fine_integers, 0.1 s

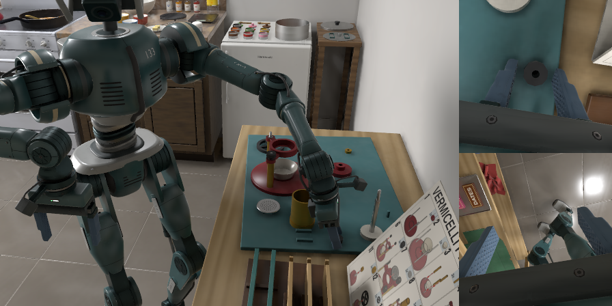R 404 -312 1014, 0 -1 -100, -72 -69 1, 96. L 660 238 880, 24 19 -95, 62 -78 0, 43. Base. Camera 1151 -480 1608, -68 53 -50, 62 78 -1
40418,-31198,101356,28797,-12272,121,9593,65980,23809,87990,-28345,-9930,-4549,4287,0,0,0

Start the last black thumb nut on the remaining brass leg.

40443,-31195,101324,28796,-12271,119,9593,65984,23836,87984,-28350,-9928,-4552,543,0,-1,1
